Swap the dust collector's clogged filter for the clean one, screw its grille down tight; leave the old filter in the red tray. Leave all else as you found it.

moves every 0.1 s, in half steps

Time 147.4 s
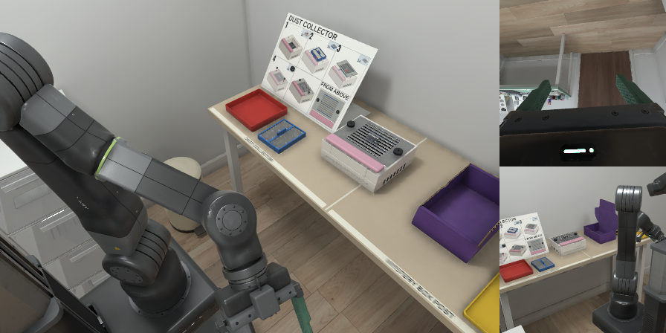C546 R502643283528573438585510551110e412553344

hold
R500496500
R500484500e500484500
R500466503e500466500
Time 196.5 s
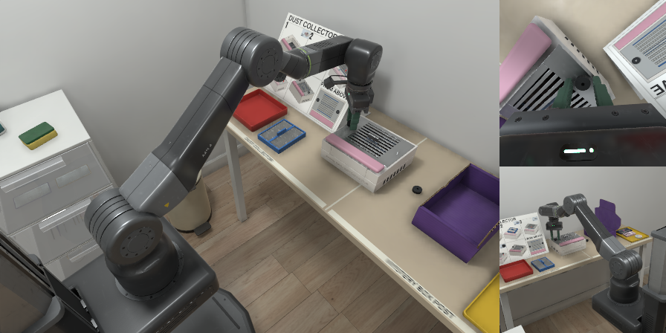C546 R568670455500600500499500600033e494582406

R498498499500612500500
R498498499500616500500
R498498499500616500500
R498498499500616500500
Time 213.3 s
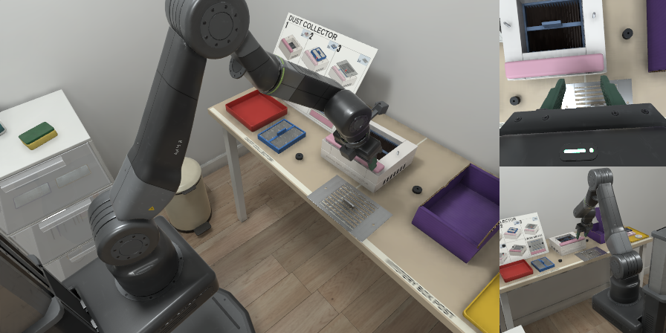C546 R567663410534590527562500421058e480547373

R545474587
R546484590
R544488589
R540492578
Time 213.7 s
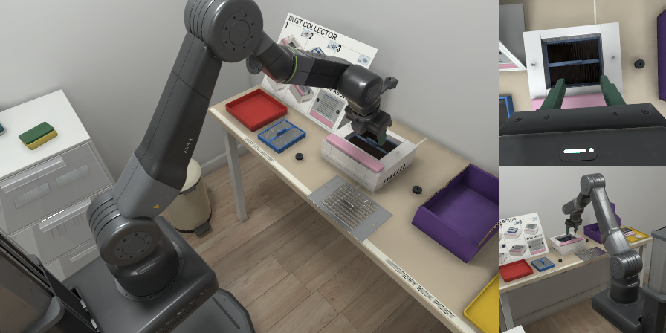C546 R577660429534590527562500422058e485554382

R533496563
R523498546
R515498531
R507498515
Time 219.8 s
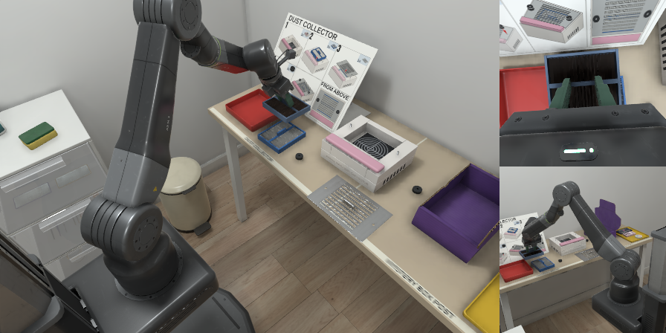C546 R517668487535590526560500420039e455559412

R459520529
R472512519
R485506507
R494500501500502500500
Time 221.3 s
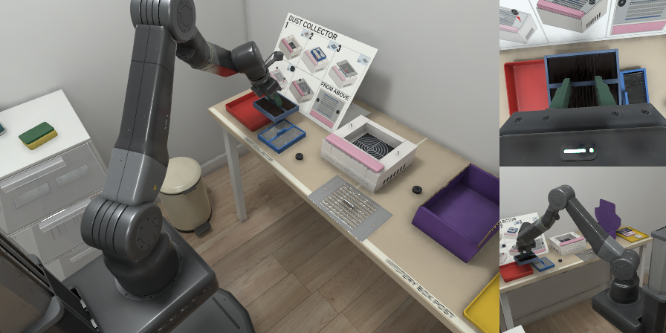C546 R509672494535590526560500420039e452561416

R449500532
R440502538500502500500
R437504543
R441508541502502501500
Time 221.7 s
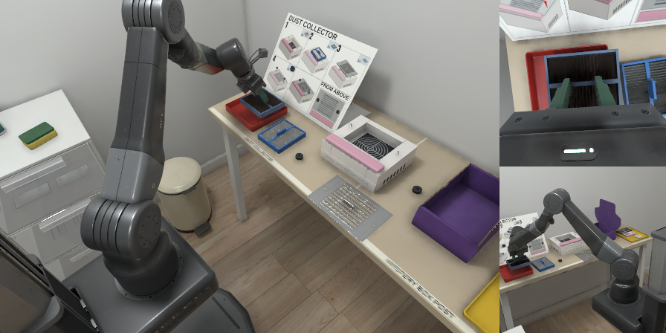C546 R496673503536590525558500419039e446564420

R457522528
R475538514
R491540506501500498500
R497530500
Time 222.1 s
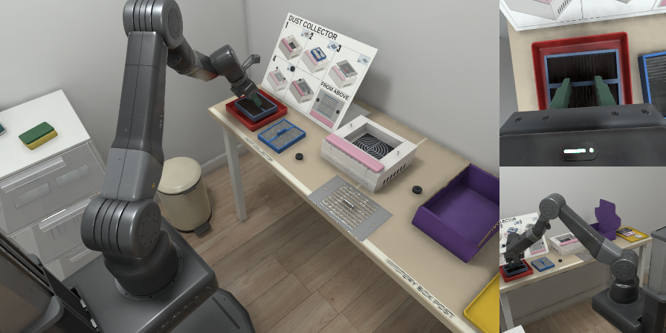C546 R491681506536590526558500419039e443569425

R500522497
R500516497500500500515
R501508496
R500502497
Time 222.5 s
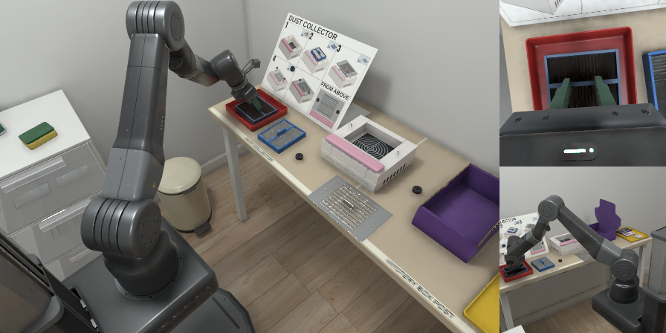C546 R491684506536590525558500419043e443571427

R500498497
hold
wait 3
R500480497
R501464496
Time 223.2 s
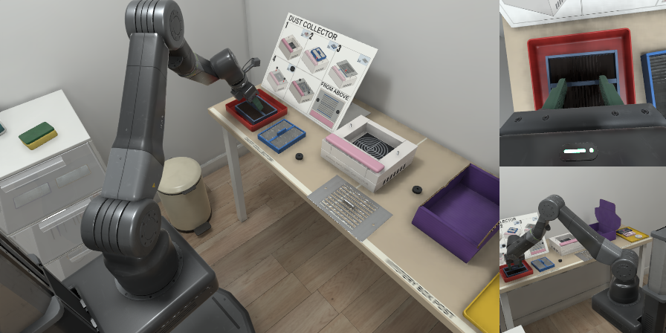C546 R491683506536590525558500419054e443571426

R505456489499496502500
R512462479496486502503
R521474461489462505500
R529488447484440508500
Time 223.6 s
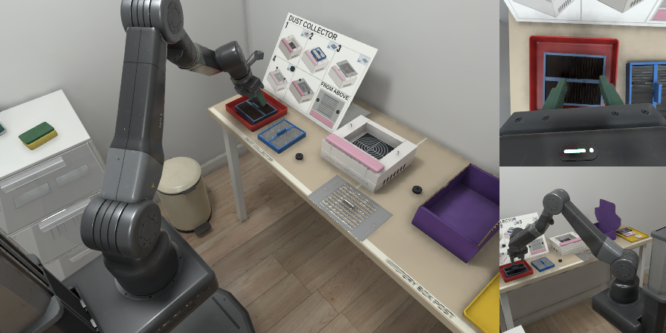C546 R494675500529592527573497432057e445564421

R531494443486430509500
R528496448487426508500
R525494449491422506500
R526494447495420506500
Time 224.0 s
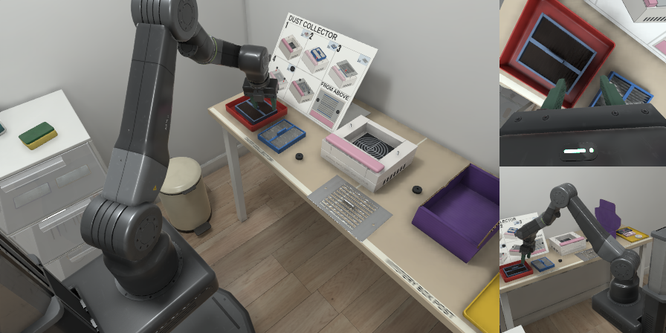C546 R501675489507595529598498482057e454560414

R527494446500420507500
R528492444504418508500
R529492442510414507500
R529492442514422505500
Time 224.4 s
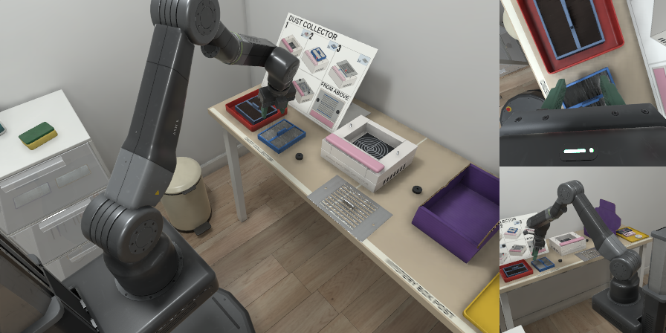C546 R507673477483593531591502542057e465559407

R529494442515434503500
R525494452510456503500
R519494467506480502500
R510496483502494501500
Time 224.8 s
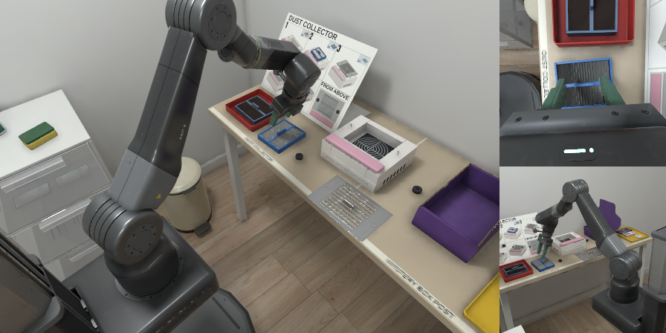C546 R512672469473591532577500564057e473559402

hold
hold
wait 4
R498500499
hold
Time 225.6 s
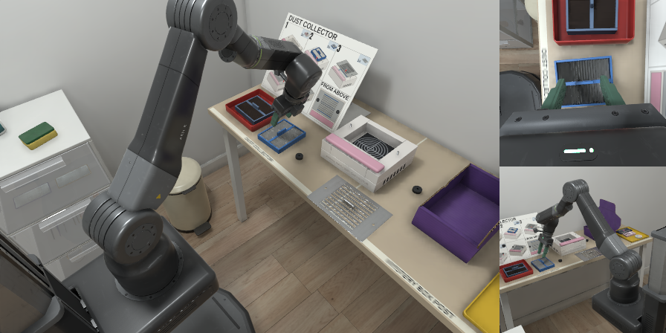C546 R512672468473591532577500564057e473559402

hold
R498498499
hold
R498504499
R501518498
R501530498
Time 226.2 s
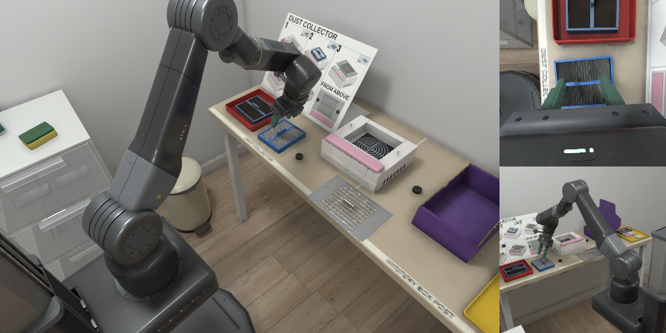C546 R512674468473591532576500564057e474560403

R501538498
R500538497
R500530497
R500522497
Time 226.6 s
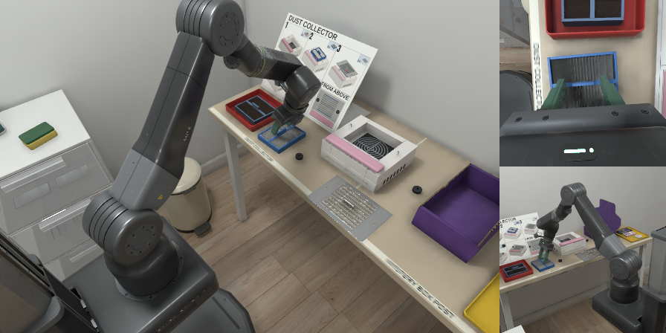C546 R512682468473591532576500564057e476564405

R498516499
R500512500
hold
hold
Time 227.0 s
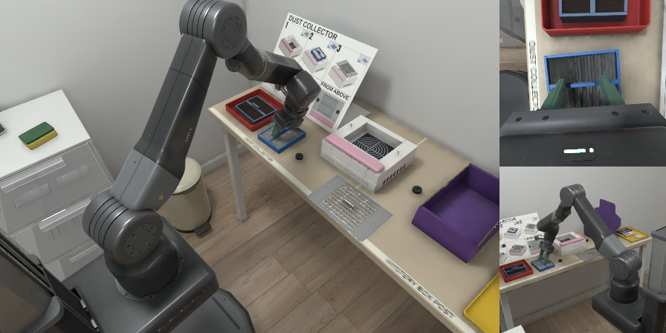C546 R513685468473591532577500564057e477566407

R500498497500500500460
R498498499500500500460
R498498499500500500460
R498498499500500500460
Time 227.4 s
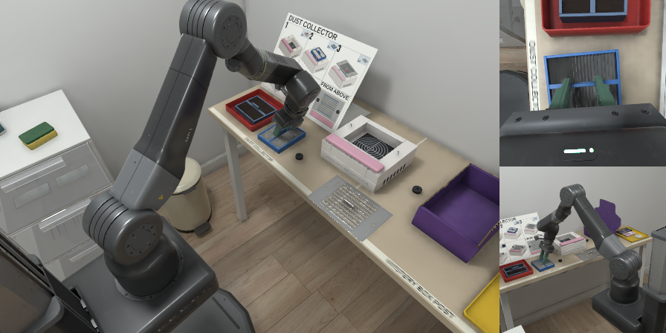C546 R512685468473591532577500564039e477566407

R500498497500500500490
R500498497500500500490
R498498499500500500490
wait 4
R500482497
R502462497
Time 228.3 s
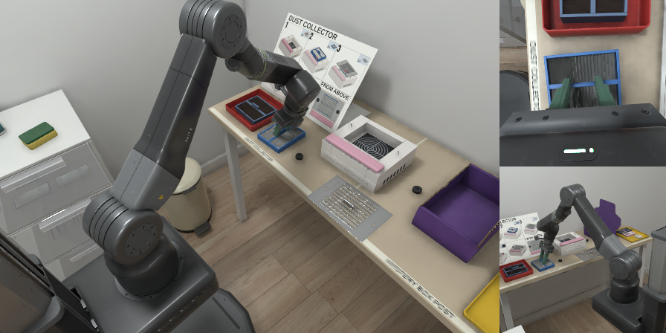C546 R512684468473591532577500564039e477565406

R516446492501506498500
R532436486500514500500
R547432480500530500500
R556432477500546500500
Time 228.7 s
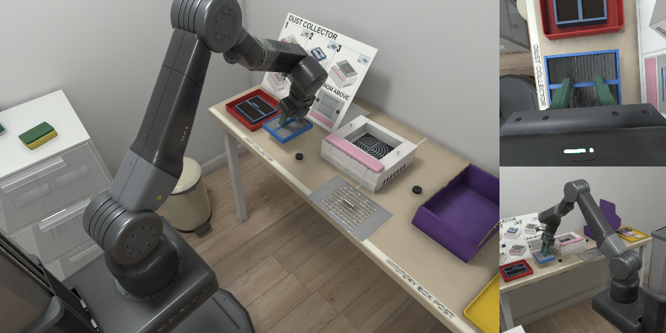C546 R519671466477591535584500555039e475559400

R558438475500554500500
R562446476500556500500
R566454474500556500500
R570462472500556500500
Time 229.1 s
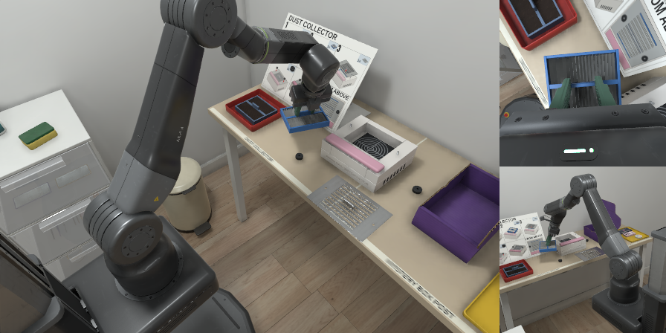C546 R533659460493591541599501516039e474552392

R572472468500556500500
R576482466500556500500
R577490465500556497500
R577496465500556497500
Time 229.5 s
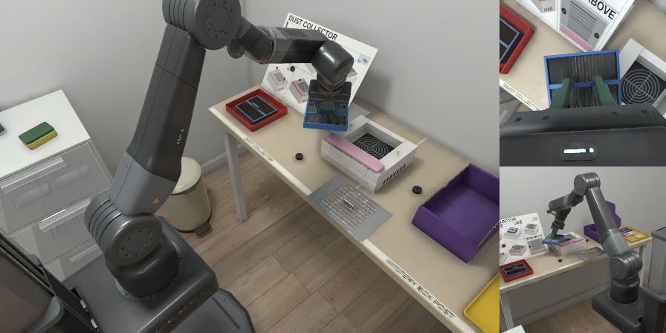C546 R549655453510591540597501474039e476552388

R576500464500556500500
R577502462500556500500
R580504461500556500500
R580508461500552497500
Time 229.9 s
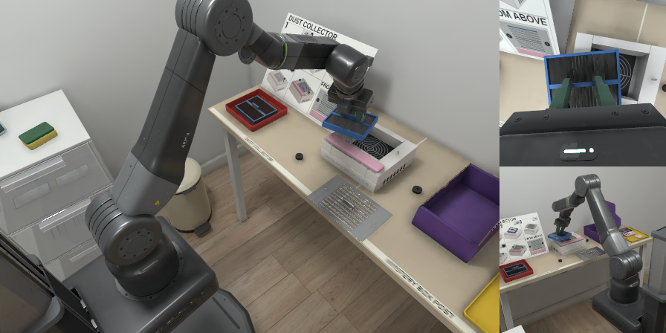C546 R567656445525591532577501437039e482555388

R574508462500538497500
R563508467500524500500
R544512477500514500500
R524516488
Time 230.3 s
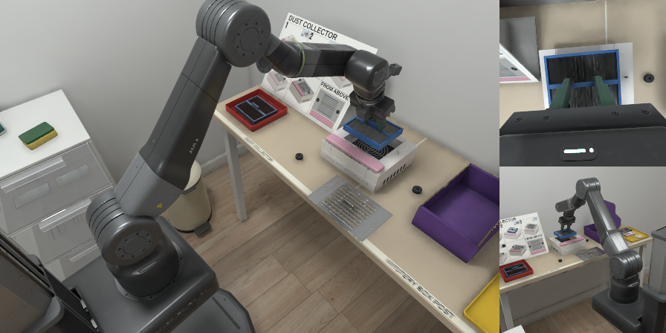C546 R581659439532591526562501422039e488560388

R508508496
R500502497
hold
R498498499
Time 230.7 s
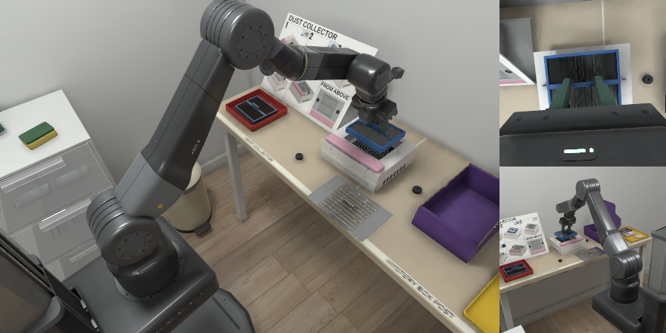C546 R582660438532591526562500422039e489561388

R498500499
R498508499499500494500
R497514500500500490500
R496516502500500490500
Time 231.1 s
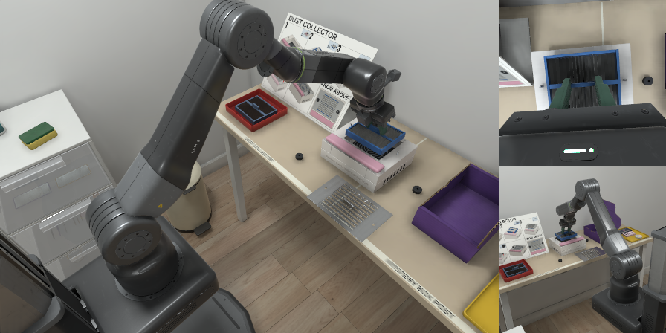C546 R582663438536590526562497422039e489561389

R497514500500500493500
R498512499
R498510499
R497506500
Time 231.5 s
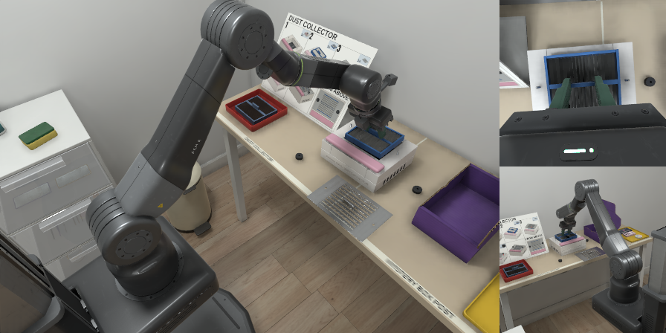C546 R582665438538589526562496421039e489562390

R496504499
R496502499500500503500
R496502499501500506500
R497504500500500507500
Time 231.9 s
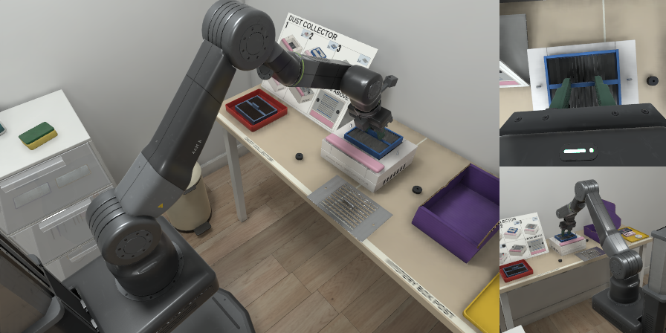C546 R581666438536590526562498422039e490563390

R498506499500500507500
R498508499
R500506497
R500502497
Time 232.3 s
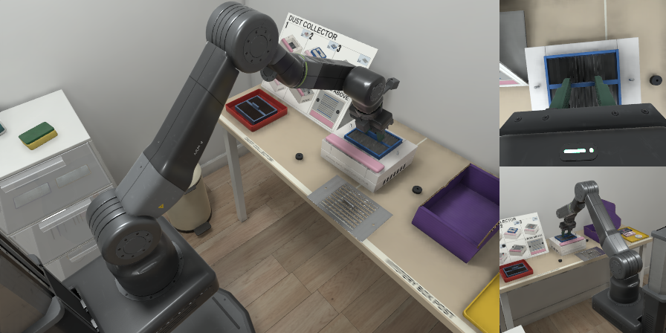C546 R582668438533591526562500422039e491564390

hold
hold
R497506500
R497516500
R498520499
